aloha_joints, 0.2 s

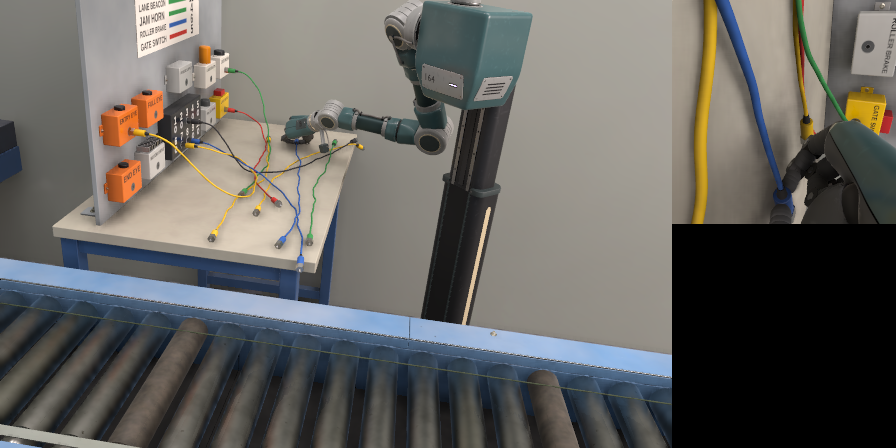R joints -30 -2 61 110 -5 -40 -28, 80 -616 857, -42 -63 -66, 84 -55 -1, 3, tips 18 33 106, 19 59 108, 6 44 63, -10 42 56, -22 41 51. Torso joints 804. Base. Camera 1139 989 1486, -56 -71 -43, -81 58 9
[-0.515, -0.036, 1.066, 1.914, -0.082, -0.703, -0.486, 0.03, 0.018, 0.033, 0.106, 0.019, 0.059, 0.108, 0.006, 0.044, 0.063, -0.010, 0.042, 0.056, -0.022, 0.041, 0.051, 0.804, 0.000, 0.000, 0.000]

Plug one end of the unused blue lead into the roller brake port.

[-0.613, 0.043, 1.028, 1.990, -0.006, -0.800, -0.461, 0.00, 0.022, 0.062, 0.084, 0.026, 0.031, 0.084, 0.006, 0.044, 0.064, -0.010, 0.043, 0.056, -0.022, 0.042, 0.051, 0.804, 0.000, 0.000, 0.001]
